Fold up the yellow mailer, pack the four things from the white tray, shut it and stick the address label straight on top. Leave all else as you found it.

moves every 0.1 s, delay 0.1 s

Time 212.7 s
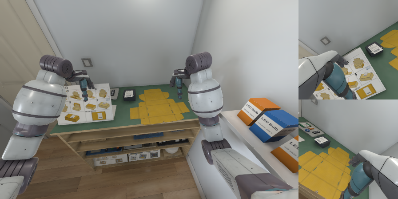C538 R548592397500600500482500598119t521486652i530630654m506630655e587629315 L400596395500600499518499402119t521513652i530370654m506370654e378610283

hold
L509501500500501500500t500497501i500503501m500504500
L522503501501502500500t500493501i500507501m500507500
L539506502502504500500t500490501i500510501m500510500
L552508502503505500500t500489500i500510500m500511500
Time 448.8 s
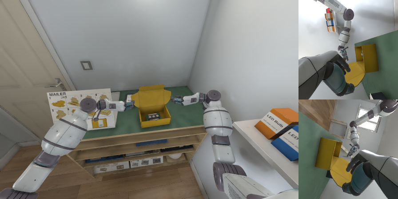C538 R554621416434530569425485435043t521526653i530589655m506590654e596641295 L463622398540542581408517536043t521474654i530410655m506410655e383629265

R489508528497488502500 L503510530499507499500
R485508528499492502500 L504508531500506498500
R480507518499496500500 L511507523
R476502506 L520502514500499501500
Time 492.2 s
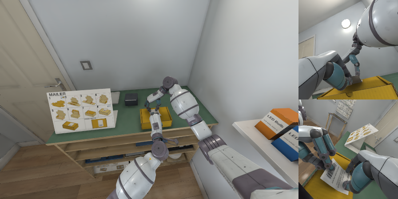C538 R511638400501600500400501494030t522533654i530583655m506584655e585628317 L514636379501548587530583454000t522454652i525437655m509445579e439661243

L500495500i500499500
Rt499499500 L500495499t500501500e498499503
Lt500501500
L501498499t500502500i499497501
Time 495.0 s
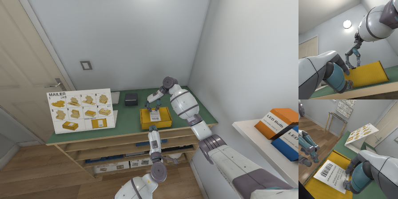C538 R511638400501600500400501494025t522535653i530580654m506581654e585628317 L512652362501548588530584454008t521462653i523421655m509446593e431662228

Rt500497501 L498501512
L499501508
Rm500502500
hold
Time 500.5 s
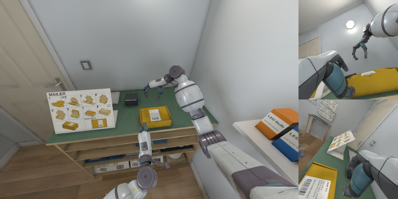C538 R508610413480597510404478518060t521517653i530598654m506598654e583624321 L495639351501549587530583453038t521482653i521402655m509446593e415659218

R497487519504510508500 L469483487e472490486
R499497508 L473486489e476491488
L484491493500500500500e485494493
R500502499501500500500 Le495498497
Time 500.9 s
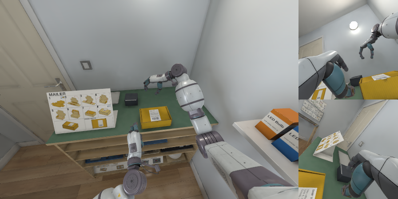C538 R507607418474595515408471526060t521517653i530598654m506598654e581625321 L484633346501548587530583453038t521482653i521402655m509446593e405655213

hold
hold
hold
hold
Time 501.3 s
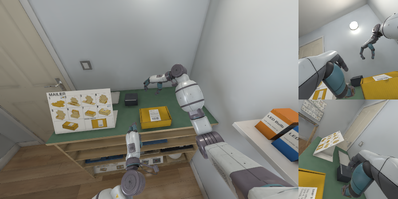C538 R507607417474595516408470525060t521517653i530598654m506598654e581626320 L484633346501548587530583453038t521482653i521402655m509446593e405655213

R499501500
R498501500
hold
hold
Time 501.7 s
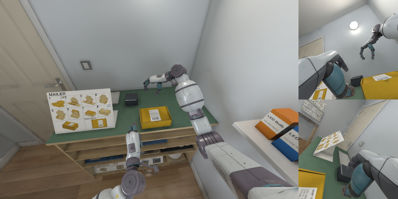C538 R507607417474595516408470525060t521517653i530598654m506598654e581626320 L484633346501548587530583454038t521482653i521402655m509446593e405655213

hold
hold
hold
hold
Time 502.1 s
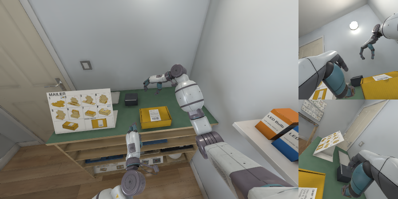C538 R507607417474595516408470525060t521517653i530598654m506598654e581626320 L484633346501548587530583454038t521482653i521402655m509446593e405655213

hold
hold
hold
hold
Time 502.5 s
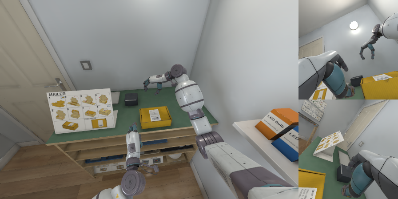C538 R507607417474595516408470525060t521517653i530598654m506598654e581626320 L484633346501548587530583454038t521482653i521402655m509446593e405655213

done
